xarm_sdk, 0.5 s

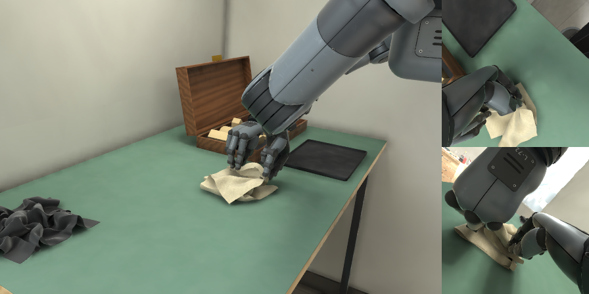R 491 -106 824, 5 46 -89, 12 88 46, 0, tips 16 37 124, 24 50 125, 6 50 125, -14 43 56. L 390 -87 831, 5 66 -75, 6 74 67, 0, tips 17 -35 123, 24 -49 124, 6 -47 124, -14 -42 56. Base. Camera 42 745 1224, 48 -81 -34, -85 -52 4
right.set_servo_cartesian([491.2, -106.3, 824.4, 152.6, -0.6, 172.7])
right.set_gripper_position(0)
right.move_thumb(16.1, 37.4, 124.2)
right.move_index(23.8, 50.4, 124.9)
right.move_middle(5.6, 50.1, 124.5)
right.move_ring(-13.6, 43.2, 56.2)
left.set_servo_cartesian([390.3, -86.8, 831.5, 138.2, 0.1, 175.4])
left.set_gripper_position(0)
left.move_thumb(16.9, -35.4, 122.8)
left.move_index(23.7, -49.0, 123.9)
left.move_middle(5.6, -46.7, 124.1)
left.move_ring(-13.5, -42.5, 56.3)
base.move(0.0, 0.0, 0.0)

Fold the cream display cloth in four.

right.set_servo_cartesian([491.6, -109.1, 821.1, 152.7, -0.5, 172.3])
right.move_thumb(21.0, 69.6, 109.4)
right.move_index(22.8, 33.1, 117.1)
right.move_middle(5.6, 36.0, 115.8)
right.move_ring(-13.4, 43.3, 56.2)
left.set_servo_cartesian([389.1, -88.5, 827.9, 137.9, -0.1, 175.3])
left.move_thumb(19.9, -61.7, 111.7)
left.move_index(22.7, -36.1, 117.7)
left.move_middle(5.6, -33.9, 116.1)
left.move_ring(-13.4, -42.5, 56.2)
